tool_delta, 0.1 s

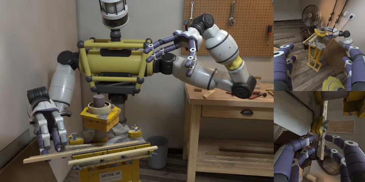R -301 470 821, 46 35 -82, 17 -94 -30, 39, tips 29 -32 234, 29 33 234, -29 32 234, -29 -32 234. L 149 194 1168, -61 53 -59, -75 -17 63, 202, tips 29 117 235, 29 -117 234, -29 -117 234, -29 117 234. Camera 476, 0 28 96, 100 -1 0

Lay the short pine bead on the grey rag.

R499500500500499500483t500509497i500486496m500486496r500514496 L500500500
